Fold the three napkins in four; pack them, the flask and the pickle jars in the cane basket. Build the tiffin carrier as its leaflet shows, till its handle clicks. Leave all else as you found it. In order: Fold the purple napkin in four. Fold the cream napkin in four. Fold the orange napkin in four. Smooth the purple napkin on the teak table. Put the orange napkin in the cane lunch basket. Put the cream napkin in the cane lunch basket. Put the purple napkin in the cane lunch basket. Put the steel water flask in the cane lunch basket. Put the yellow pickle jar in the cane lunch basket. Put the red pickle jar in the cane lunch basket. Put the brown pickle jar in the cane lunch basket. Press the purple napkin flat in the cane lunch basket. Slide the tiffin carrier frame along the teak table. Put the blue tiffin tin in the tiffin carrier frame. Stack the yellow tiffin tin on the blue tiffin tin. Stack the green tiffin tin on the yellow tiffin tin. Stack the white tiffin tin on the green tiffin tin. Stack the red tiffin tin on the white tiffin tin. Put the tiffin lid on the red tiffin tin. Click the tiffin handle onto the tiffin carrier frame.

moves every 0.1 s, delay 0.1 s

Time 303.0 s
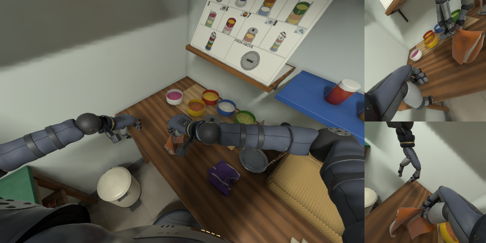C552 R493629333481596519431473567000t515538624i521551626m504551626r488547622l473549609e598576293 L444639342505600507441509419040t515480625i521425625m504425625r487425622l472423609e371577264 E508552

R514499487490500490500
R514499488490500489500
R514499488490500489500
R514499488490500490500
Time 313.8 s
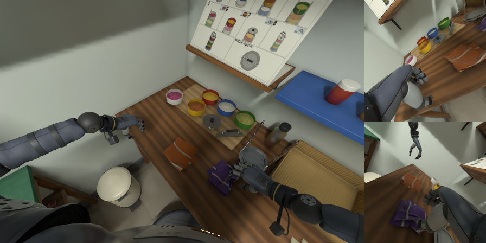C552 R556647291477594527438465570046t515516624i521577625m504577625r487577621l472580610e637570220 L447640341507599507430510430040t515480625i521425625m504425625r487425622l472423609e372578265 E508552

R495499505496499496500 L503501499500504499500
R493499506495499496500t500501500r500499500l500498500 L504501499501506499500
R491500510492500493500t500506500i500497500m500498500 L506501498501508499500
R488500514490500491500t500500501i499500500m501500500r500498500l500498500e496508532 L508502498500510499500
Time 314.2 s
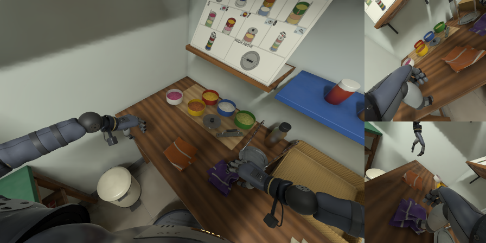C552 R553648294484597519436476573044t515517624i521576625m504577625r487577621l472579610e637570230 L449640341509599508424512437040t515480625i521425625m504425625r487425622l472423609e372578267 E508552

R486500515488499490500t500504500i500497500m500498500 L509503498500512499500
R486501514487499490500t500499500i500500501m500499500l500499500 L509503499501512499500
R487502514488499490500t500506499i500497500m500498500 L509503498501512499500
R487503513489499490500t499500500i500499500 L509503497500512499500
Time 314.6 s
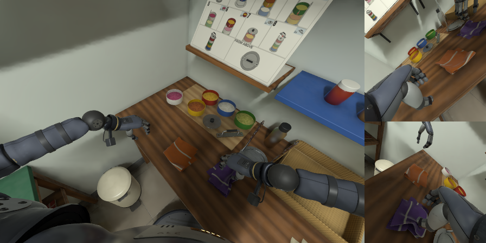C552 R548649299499600501433499574040t515520624i521574626m504575625r487575621l472577610e633575246 L453642340512599506414513451040t515480625i521425625m504425625r487425622l472423609e375581269 E508552

R488505512489500490500t500499500i500500499 L509502498500512498500
R489507512489500490500i500501500 L509503498501512498500
R490508512489500490500 L508503498501512499500
R490507511490500490500 L508502498501511499500
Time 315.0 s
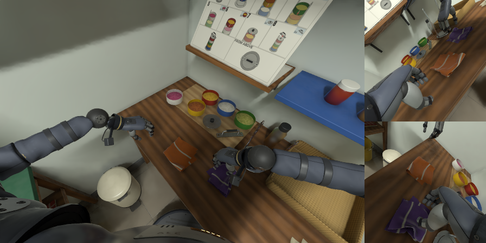C552 R544651304514598484434521572040t515519624i521574625m504574625r487575621l472577610e625579263 L457643339515599505407516468040t515480625i521425625m504425625r487425622l472423609e377585271 E508552

R491507510491500491500 L508502499500510499500
R492506509492500492500 L507502498500509499500
R492506508493500493500 L506502498500508499500
R493504506494500495500 L505501499501507499500
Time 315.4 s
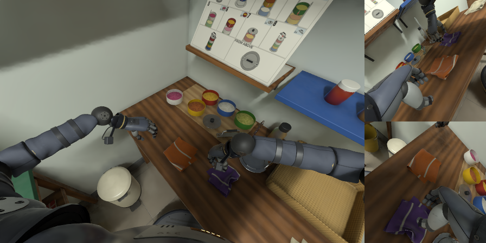C552 R541654307526592472438539568040t515519624i521574625m504574625r487575621l472577610e616581275 L460644338517599503403517481040t515480625i521425625m504425625r487425622l472423609e380588274 E508552

R497502503
R500501501499500499500
R500500500
hold
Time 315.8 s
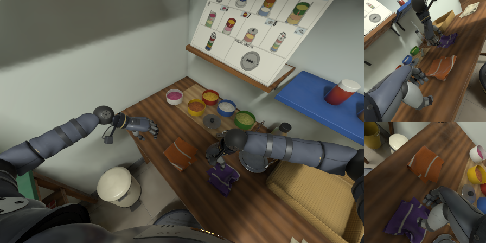C552 R540655308529591469439543567040t515519624i521574625m504574625r487575621l472577610e613581278 L461644338518598503403518485040t515480625i521425625m504425625r487425622l472423609e381589274 E508552

R501499499501500501500t500501500i500499500r500499500l500499500
R504499495504500503500t500506500i500496500m500498500 L500500500
R507498491506500506500t500500501i500499500m499500500r500498500l500497500
R510498487507500507500t500504500i500497500m500498500
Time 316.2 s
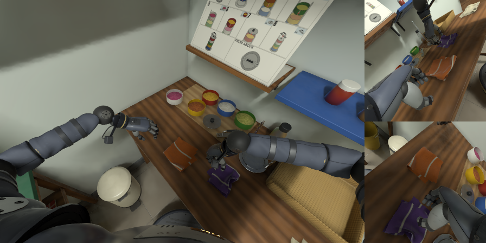C552 R541654306524593473437536569035t515522624i521572625m504573625r487574621l472576610e618581273 L461644338518598503403518485040t515480625i521425625m504425625r487425622l472423609e381589274 E508552

R511497487509500508500t500499500i500499500m500499500r500497500l500497500
R511497486509500508500t500506499i500497500
R511497485509500509500t500502500m500496500r500497500l500497500
R511497484510500510500t500504500i500498500m500499500
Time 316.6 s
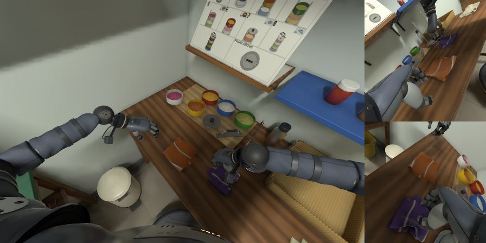C552 R546653301513598486434519572031t515525624i521570625m504572625r487571621l472573610e627579259 L461644338518598503403518485040t515480625i521425625m504425625r487425622l472423609e381589274 E508552

R512497483511500510500t500499500r500500501l500499500
R513497483511500510500t500501500i500498500m500499500r500498500l500498500
R513498483511500510500t500506499i500496499m500497500r500496500l500497500
R512501484511500510500t500503500i500497500m500495500
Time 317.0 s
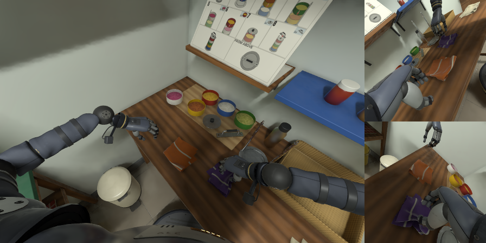C552 R550652295498600503432496574027t515526624i521567625m504570625r487569622l472570610e634575241 L461644338518598503403518485040t515480625i521425625m504425625r487425622l472423609e381589275 E508552

R511504484511500510500t500503500i500498500m500499500r500496500l501497500
R510507485510499510500t500498500i500501500m500499500r500499500
R508508486509499509500t500501500i500499500m500499500r500497500l500497500
R506506489508500507500t500505499i500497500m500497500e500501477
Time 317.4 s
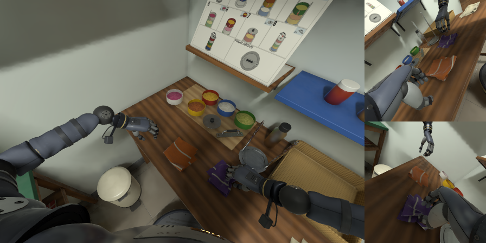C552 R554654289483597518434475571024t515528624i521566625m504567625r487566621l473567610e636573226 L461644338518598503403518485040t515480625i521425625m504425625r487425622l472423609e381589274 E508552

R505505491506500505500t500500501i500499500m500498500e499502481
R501504494505499505500t500504499i500498499e496508480
R501504495504499504500t500499501i500499500m500498500e494512475
R501504494504499504500t500503499i500498500m500499500r500499500l500498500e491515469
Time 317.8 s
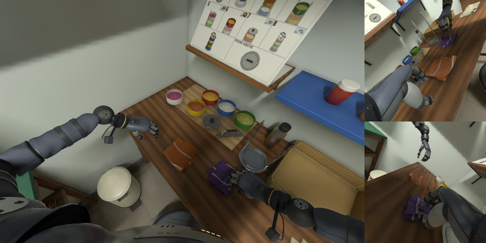C552 R555656286476594525435465568018t515531624i521563625m504565625r487564621l472566610e635575217 L461644338518598503403518485040t515480625i521425625m504425625r487425622l472423609e381589274 E508552

R501503494504499504500t500498501i500501501
R505504493504500503500t500505499i500499500m500498500
R507505494504501503500t500500501
R507505493504501503500t500503500i500498500m500499500r500499500
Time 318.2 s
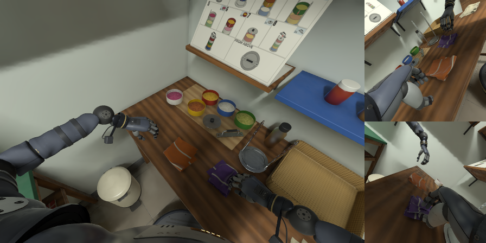C552 R556657283470591530437458565015t515533624i521563625m504563625r487563621l472564610e626585198 L461644338518598503403518485040t515480625i521425625m504425625r487425622l472423609e381589274 E508552

R506505493505500504500t500498500i501500500
R506506493506500505500t500505499i500497500m500498500
R502505496t499500500i500499500
R498504501
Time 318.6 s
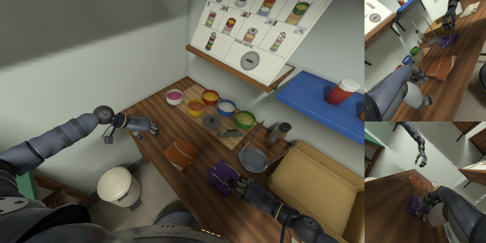C552 R558660281465586536440450562011t515535624i521560625m504561625r487562621l472564610e613593184 L461644338518598503403518485040t515480625i521425625m504425625r487425622l472423609e381589275 E508552

R496504506500500500500
R495505507
R494506506t500499500
R493506506
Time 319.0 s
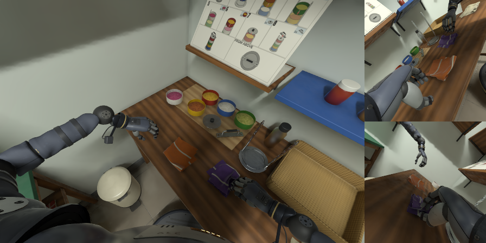C552 R556662283465586536440450562013t515533624i521561625m504561625r487562621l472564610e613596187 L461644338518598503403518485040t515480625i521425625m504425625r487425622l472423609e381589274 E508552

R493505506
R494505507
R494504507
R493503507
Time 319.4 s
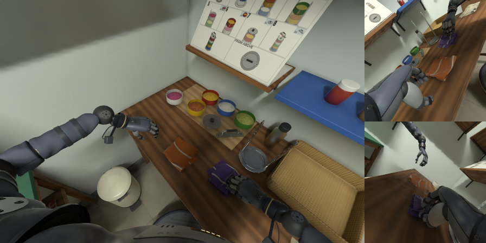C552 R553664286465586536440450562013t515533624i521561625m504561625r487562621l472564610e613599190 L461644338518598503403518485040t515480625i521425625m504425625r487425622l472423609e381589274 E508552

R494503506
R495504505
R496505503
R498505502
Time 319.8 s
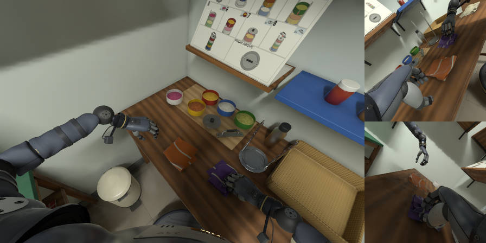C552 R551666288465586536440450562013t515533624i521561625m504561625r487562621l472564610e612601193 L461644338518598503403518485040t515480625i521425625m504425625r487425622l472423609e381589274 E508552

hold
R500501500
hold
hold
R500501500500502500500
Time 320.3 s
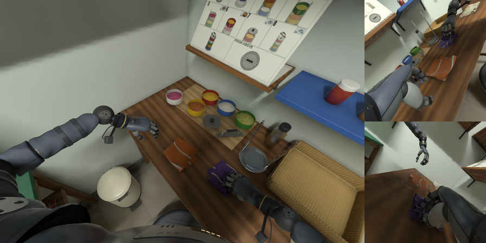C552 R551667288465586536440450562013t515533624i521561625m504561625r487562621l472564610e612602193 L461644338518598503403518485040t515480625i521425625m504425625r487425622l472423609e381589274 E508552

R501501500499503500500
R501501500
R500501501t500497500i500502500m500503500r500502500l501502500
R498501502498500498500t500496501
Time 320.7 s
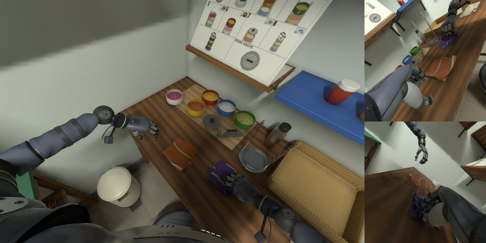C552 R551667289466587537442450564013t515534624i521561625m504561625r487562621l472564610e612602193 L461644338518598503403518485040t515480625i521425625m504425625r487425622l472423609e381589275 E508552

R496500503496500496500t500495501i500502500
R494499504495499495500
R496500503495500496500t501492501i500503500m500503500r500503500l500503500
R501500502495501496500
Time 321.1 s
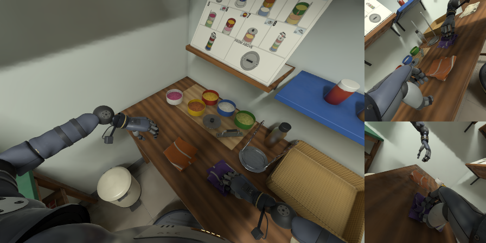C552 R549667290472591531439458567018t515531624i521563625m504564625r487564621l473566610e626592211 L461644338518598503403518485040t515480625i521425625m504425625r487425622l472423609e381589274 E508552

R501500500495500496500t500493500m500502500
R500501500496500496500t500492500i500503500m500503500r500503500l500503500
R497501501496500496500t499492500i500503500
R497501502495500496500t499490500i500504500m500504500r500504500l500504500
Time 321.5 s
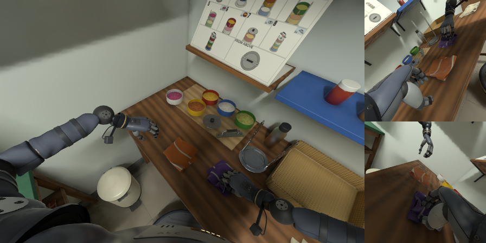C552 R550667290478594525437466570027t515526624i521567625m504567625r487568621l473570610e632585226 L461644338518598503403518485040t515480625i521425625m504425625r487425622l472423609e381589275 E508552

R497502503494500496500t499490500i500504500m500504500r500503500l500503500
R497502502495499496500t499489500i500504500m500504500r500504500l500504500
R497501502496499496500t500489501i500504500m500504500r500504500l500504500
R498501502497500497500t500488501i500505500m500505500r500505500l500505500
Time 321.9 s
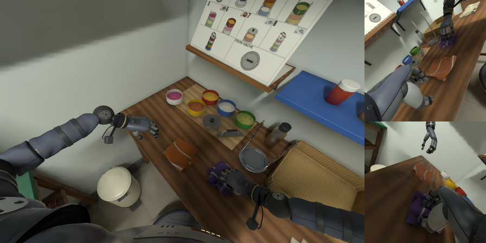C552 R549667291484597518435476572038t515519623i521572625m504572625r487572621l473574610e633582235 L461644338518598503403518485040t515480625i521425625m504425625r487425622l472423609e381589274 E508552

R498502502497500498500t500490501
R497502502497500498500t500489500i500504500m500504500r500505500l500505500
R497502502497500498500i500504500m500503500
R497502502498500498500t500489500i500506500m500504500r500504500l500504500
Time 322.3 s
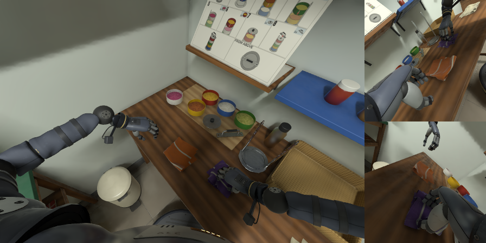C552 R548667292488598514434482573049t515513624i521577625m504577625r487578621l473580610e632581240 L461644338518598503403518485040t515480625i521425625m504425625r487425622l472423609e381589275 E508552

R497502502498500498500t500490500m500504500r500504500l500503500
R497502502498499499500t500490500i500504500m500504500r500504500l500504500
R497502502m500503500
R498502502499500500500t500495500
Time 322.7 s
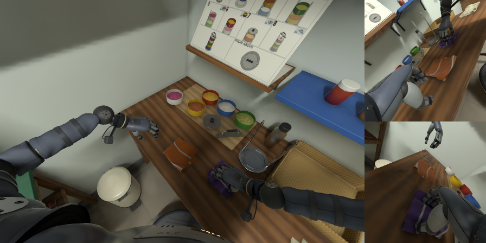C552 R547667293490599511433486573061t515506624i521582625m504581625r487582621l472584610e632581244 L461644338518598503403518485040t515480625i521425625m504425625r487425622l472423609e381589274 E508552

Rt500497500i500499500m500499500r500499500l500499500
Rt500507500i500496500m500498500r500494500l500493500
R499501500t501514500i500493500m500496500
R499501500t501518499i500492499m500496499r500495500
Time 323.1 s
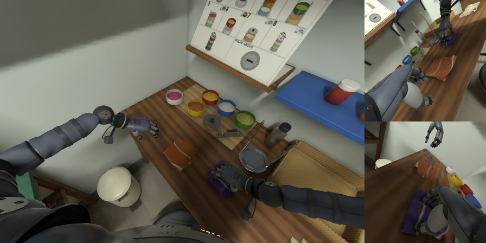C552 R547667293491599509434487574055t515509624i521578625m504580625r487578622l473579610e631581245 L461644338518598503403518485040t515480625i521425625m504425625r487425622l472423609e381589275 E508552

Rm500495499r500495500l500496499
Rt500507500i500495500m500495500r500494500l500494500 L500500500
Rt500501500m500495500r500493500l500494500
Rr500494500l500495500
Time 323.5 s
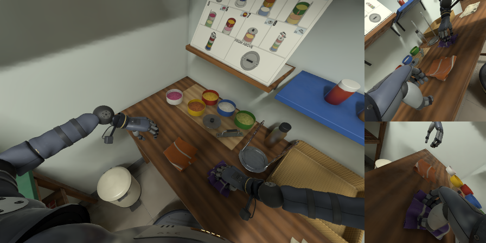C552 R547667293490599510434486574035t516523624i521571625m504574625r487572622l472573609e631581245 L461644338518598503403518485040t515480625i521425625m504425625r487425622l472423609e381589274 E508552

R499500499t499499500i500498500m500497500r500495500l500495500
Rr500496500
Rt499499500
Rm500499500r500498500l500498500
hold
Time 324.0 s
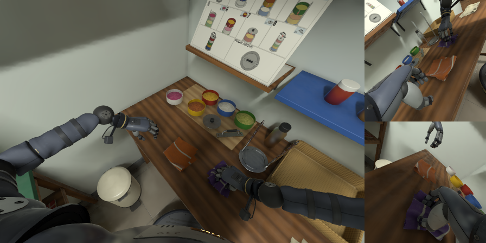C552 R547667293490599510434486573034t515521624i521570625m504571625r487566622l472567609e631581245 L461644338518598503403518485040t515480625i521425625m504425625r487425622l472423609e381589274 E508552

hold
R500495500t500499501m500500501l500501500
R500490500i500502501m500501501r500503500l500504500
R500486500i500504501m500503501r500507500l500508500
R500486500t500501500i500502500m500502500
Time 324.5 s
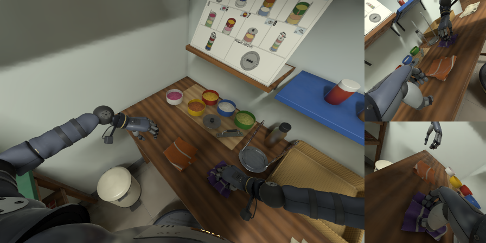C552 R547664293490599510434486574036t515520624i521572626m504571625r487568622l472571609e632579244 L461644338518598503403518485040t515480625i521425625m504425625r487425622l472423609e381589274 E508552

R502489498502500501500m500501500
R505493497503500502500
R508497495504499504500
R510500493505499504500
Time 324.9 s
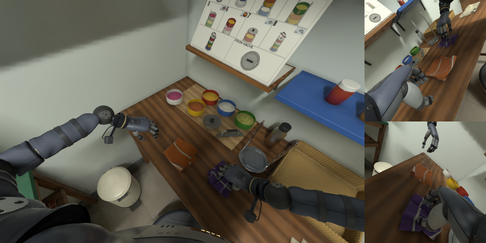C552 R548660292487598514434481572036t515521624i521572625m504573625r487572622l472575609e634577239 L461644338518598503403518485040t515480625i521425625m504425625r487425622l472423609e381589274 E508552

R510501493505499505500
R510501493505499505500
R510501493505499505500
R510500493505499505500
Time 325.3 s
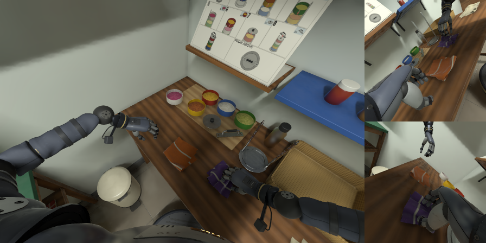C552 R552660289480596521435471570036t515521624i521572625m504572625r487572622l472575609e635577228 L461644338518598503403518485040t515480625i521425625m504425625r487425622l472423609e381589274 E508552

R508500494505499505500e498504473
R508502494504499503500e496507472
R507505495503499502500e495508477
R505508497e495509485
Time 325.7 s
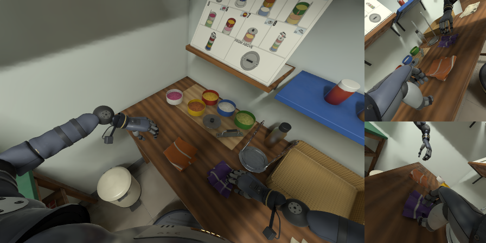C552 R556661287475593526435463567036t515521624i521572625m504572625r487572622l472575609e634579217 L461644338518598503403518485040t515480625i521425625m504425625r487425622l472423609e381589275 E508552

R502511500
R500511501
R500507502
R500502501
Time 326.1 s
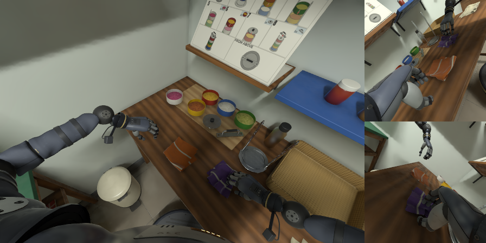C552 R556665287474593527435463567036t515521624i521572625m504572625r487572622l472575609e632582217 L461644338518598503403518485040t515480625i521425625m504425625r487425622l472423609e381588274 E508552

hold
hold
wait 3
R501500500
hold
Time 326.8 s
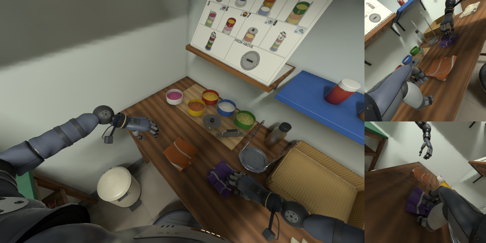C552 R556665287474593527435463566036t515521624i521572625m504572625r487572622l472575609e633582217 L461644338518598503403518485040t515480625i521425625m504425625r487425622l472423609e381588274 E508552

hold
hold
R494501502499499500500e490515484
R495503503498500498500e481527467
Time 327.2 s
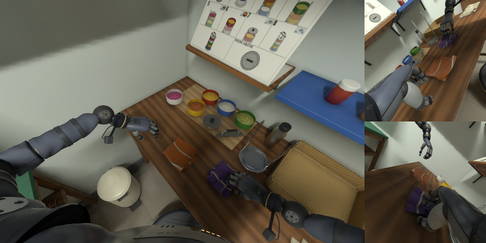C552 R556665287474593527435463566036t515521624i521572625m504572625r487572622l472575609e631584215 L461644338518598503403518485040t515480625i521425625m504425625r487425622l472423609e381588274 E508552

R499504501497501497500e479526467
R501503501497501497500
R501502501498501498500
R501502501
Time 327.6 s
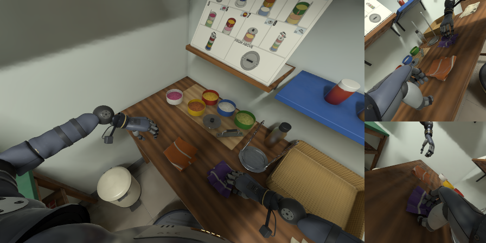C552 R555666288478595523434468568035t515522624i521572625m504572625r487572622l472575609e624592205 L461644338518598503403518485040t515480625i521425625m504425625r487425622l472423609e381589275 E508552

hold
Rt499503500i500496500m500495500r500496500l500496500
Rt499504500r500495500
R499502501i500496500m500495500r500495500l500495500
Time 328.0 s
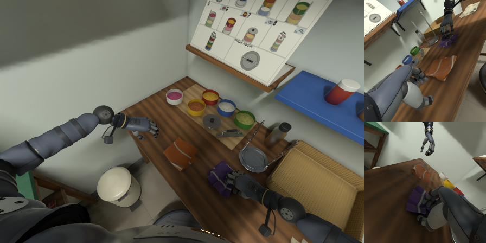C552 R556667288478595522435469569031t516524624i521570625m504570626r487571622l472573609e624593204 L461644338518598503403518485040t515480625i521425625m504425625r487425622l472423609e381589275 E508552

Rt500503500i500496500m500495500r500495500l500495500
Rt500502500i500496500m500495500r500495500l500495500
Rt500502500i500496500m500495500r500495500l500495500
R499500500t500503500i500495500m500495500r500495500l501494500
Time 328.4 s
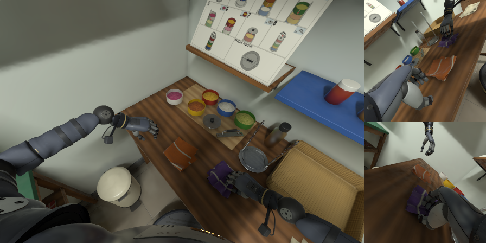C552 R555667288478595522434469569022t515528624i521565625m504564625r487564622l472567609e624593204 L461644338518598503403518485040t515480625i521425625m504425625r487425622l472423609e381589274 E508552

Ri500496500m500495500r500495500l501494500
Rt500503501i500495500m500495500r500495500l500494500
Rt500503500i500495500m500495500r500495500l500494500
Rt500504500i500495500m500495500r500495500l500494500
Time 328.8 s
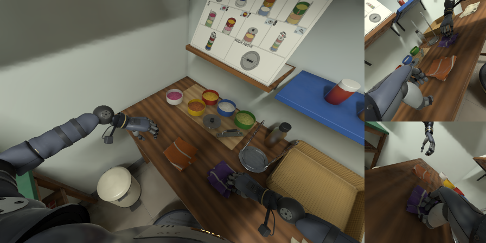C552 R555667288478595523434469569013t515531624i521560625m504558625r487558622l472560609e624593204 L461644338518598503403518485040t515480625i521425625m504425625r487425622l472423609e381589274 E508552

Rt499505500i500495500m500495500r500495500l500494500
Ri500495500m500494500r500494500l500494500
Rt500504500i500495500m500494500r500494500l500494500
Rt500505500i500494500m500494500r500494500
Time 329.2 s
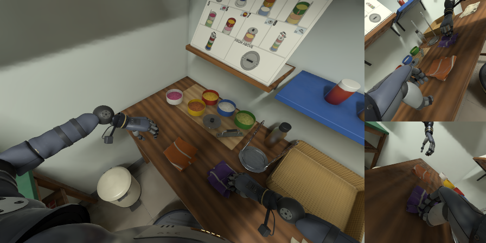C552 R555667288478595523434469569002t515536624i521554626m504551626r487552622l472552610e624593204 L461644338518598503403518485040t515480625i521425625m504425625r487425622l472423609e381589274 E508552

Rt500505500i500494499
Rt500505500i500495499
Rt500506500
Rt500507499
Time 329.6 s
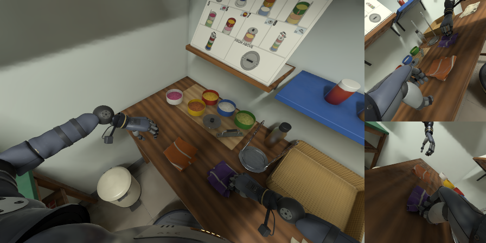C552 R555667288478595523434468569000t515539625i521549625m504547626r487547622l472549610e624593204 L461644338518598503403518485040t515480625i521425625m504425625r487425622l472423609e381589274 E508552

Rt500507499
Rt501506498i499496499m500498499
Rt501510496i499494498m500497498
Rt502515494i499491496m501495497
Rt502516494i499490496
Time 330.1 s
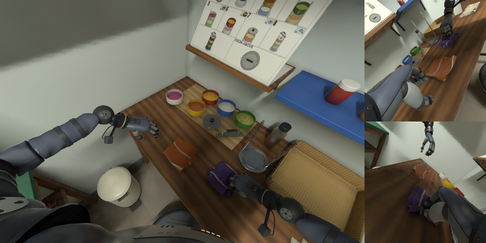C552 R555667288478595523434469569000t514543624i522549625m504547625r487547622l472549610e624593204 L461644338518598503403518485040t515480625i521425625m504425625r487425622l472423609e381589274 E508552

hold
hold
R499501501
hold
hold
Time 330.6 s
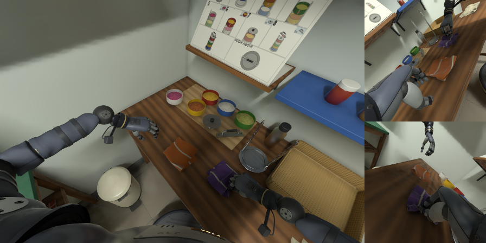C552 R555667288478595523434468569000t514544624i522549625m505547626r487547622l472549610e623593204 L461644338518598503403518485040t515480625i521425625m504425625r487425622l472423609e381589274 E508552

R499501501
hold
hold
R500501501
